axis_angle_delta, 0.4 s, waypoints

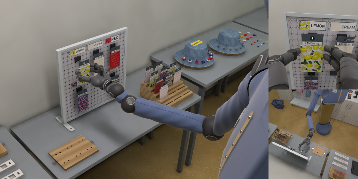R 963 -584 1130, 89 -46 -1, -46 -89 -2, 73, tips 0 -52 176, 15 43 178, -15 43 178. Base. Camera 221 834 2076, 26 -79 -56, -94 -34 5

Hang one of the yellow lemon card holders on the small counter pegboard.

position: 2.8 -1.5 -0.5; rotation: 0.24 0.93 0.28 0.1; gripper: 5.8; thumb: 0.0 0.4 0.0; index: 0.0 -0.2 0.0; middle: 0.0 -0.3 0.0
base: 0.0 0.0 0.0
